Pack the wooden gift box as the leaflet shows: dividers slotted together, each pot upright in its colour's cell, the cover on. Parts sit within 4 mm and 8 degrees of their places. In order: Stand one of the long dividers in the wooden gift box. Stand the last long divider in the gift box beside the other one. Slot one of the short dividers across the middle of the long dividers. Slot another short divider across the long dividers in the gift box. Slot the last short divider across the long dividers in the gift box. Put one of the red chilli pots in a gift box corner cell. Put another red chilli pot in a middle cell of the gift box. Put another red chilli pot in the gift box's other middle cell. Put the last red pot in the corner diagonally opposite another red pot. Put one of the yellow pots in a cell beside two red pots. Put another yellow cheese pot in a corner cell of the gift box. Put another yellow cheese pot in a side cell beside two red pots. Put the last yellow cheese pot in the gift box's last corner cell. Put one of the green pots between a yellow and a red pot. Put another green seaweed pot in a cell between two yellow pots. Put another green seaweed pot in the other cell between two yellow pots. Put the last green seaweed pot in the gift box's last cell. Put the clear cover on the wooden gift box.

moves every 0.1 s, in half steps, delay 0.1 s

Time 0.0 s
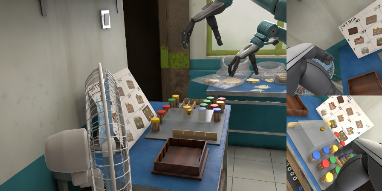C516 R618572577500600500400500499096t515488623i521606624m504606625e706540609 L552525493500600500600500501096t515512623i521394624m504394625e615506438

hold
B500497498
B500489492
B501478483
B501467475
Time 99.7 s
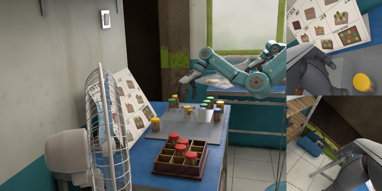C516 R673607686505600497409506541096t515488623i521606624m504606625e764572676 L551600582500600500596500528033t515487624i515420626m506456574e617576534

L502526515
hold
hold
hold
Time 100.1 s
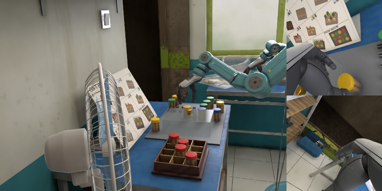C516 R673607686505600497409506541096t515488623i521606624m504606625e764572676 L551604585500600500596500527033t515487624i515420626m506456574e618576536

L501516498t500495500i500505500
L502532499
L502538501t500495500i500505500
L499530502t500496500i500506500
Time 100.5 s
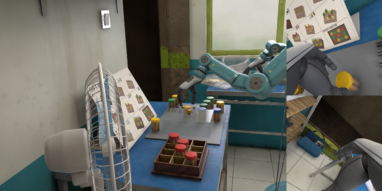C516 R673607686505600497409506541096t515488623i521606624m504606625e765572676 L551609585500600500596500527028t515483624i515424626m506456574e620578535

L500518500t500496500i500506500
Lt500496500i500506500
Lt500496500i500503500
L500496500t500498500i500504499
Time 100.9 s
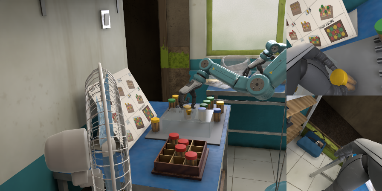C516 R673607686505600497409506541096t515488623i521606624m504606625e764572676 L551612585500600500596500527022t515480624i515429626m506456574e621578535

L500480500t500494499i501508498m500500498
L499458498t500490498i501512497m500500497
L498432493i501510498m500500497
L498414485t501489498i501511498m500500497
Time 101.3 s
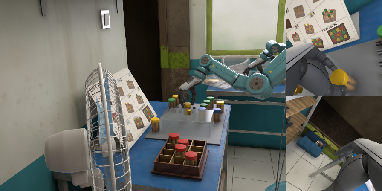C516 R673607686505600497409506541096t515488623i521606624m504606625e764572676 L551606584500600500596500527021t515479624i515431625m506456572e620578535

L496406465m500500497
L494410444498498499500m500500497e470472468
L492424424500496500500
L488442409501496498500m500500497
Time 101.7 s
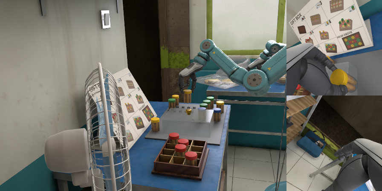C516 R673607686505600497409506541096t515488623i521606624m504606625e764572676 L550587576499600500596501528021t515479624i515431626m506456569e615573532

L487462398499496498500
L487478391498494499500
L488490390500494500500m500500497
L487496387500496500500
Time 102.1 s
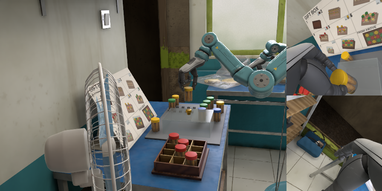C516 R673607686505600497409506541096t515488623i521606624m504606625e765572676 L548580551500600500595500532021t515479624i515431626m506456566e614570514

L487498387498496499500
L488500390498494499500m500499498e523488425
L488500390500494500500e524486428
L487500387500494500500
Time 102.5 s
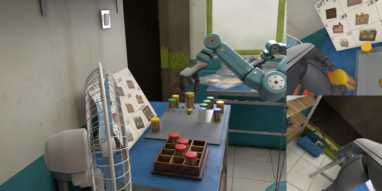C516 R673607686505600497409506541096t515488623i521606624m504606625e765572676 L545579527500600500594500535021t515479624i515431626m506455563e619568499

L487500387
L486500389500496500500
L488500390499494502500
L488504388498494501500
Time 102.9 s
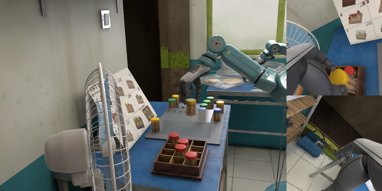C516 R673607686505600497409506541096t515488623i521606624m504606625e765572676 L543579503500600501592500538021t515479624i515431626m506455562e625566487

L488510388498496499500
L487520391500496500500
L489534400500496500500
L490548411498496499500
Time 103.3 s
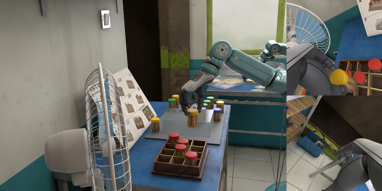C516 R673607686505600497409506541096t515488623i521606624m504606625e765572676 L541583483500600500591500541021t515479624i515431626m506455562e629563482

L493552441
L496548472499498502500
L500530492
hold
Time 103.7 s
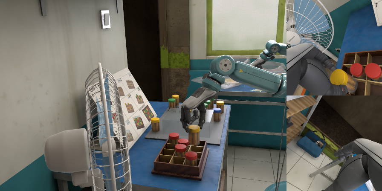C516 R673607686505600497409506541096t515488623i521606624m504606625e764572676 L540593472500600500591500542021t515479624i515431626m506455562e632565480

hold
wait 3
L499500502
hold
hold
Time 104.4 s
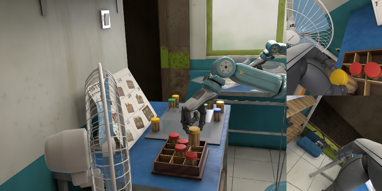C516 R673607686505600497409506541096t515488623i521606624m504606625e764572676 L540593472500600500591500542021t515479624i515431626m506455562e632565480

hold
L498520499
L498538499
L498548499
L498548499
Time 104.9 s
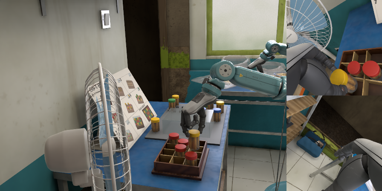C516 R673607686505600497409506541096t515488623i521606624m504606625e764572676 L540597472500600500591500542021t515479624i515431626m506455562e633566481

L500550500
L500548500
L500540500
L500528500
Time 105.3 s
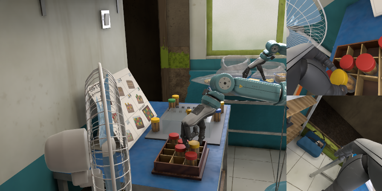C516 R673607686505600497409506541096t515488623i521606624m504606625e765572676 L539609472500600500591500542021t515479624i515431626m506455562e634570484

hold
L502504501
hold
hold
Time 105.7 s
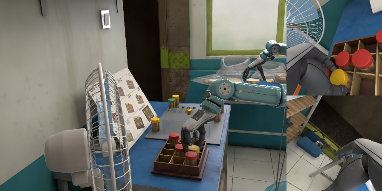C516 R673607686505600497409506541096t515488623i521606624m504606625e764572676 L539611472499600500591500542021t515479624i515431626m506455562e634570484

L500502500
Lt500495499i501506499
L500500500t500501500i500501500
Li500499500
Lt500501500i500498500
Lt500502500i500498500
Lt500503500i500497500
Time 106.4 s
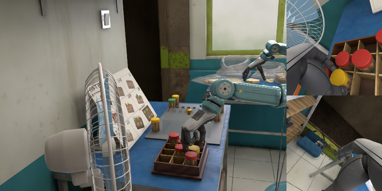C516 R673607686505600497409506541096t515488623i521606624m504606625e764572676 L539611472500600500591500542025t515482624i515428626m506455562e634570484

L499490502t500505500i500495500m500500501
L503472505502502501500t500506500i500492500m500501506
L511460524502506501500t500503500m500500507
L528462559500514500500m500500507
L539470585500522500500m500500506
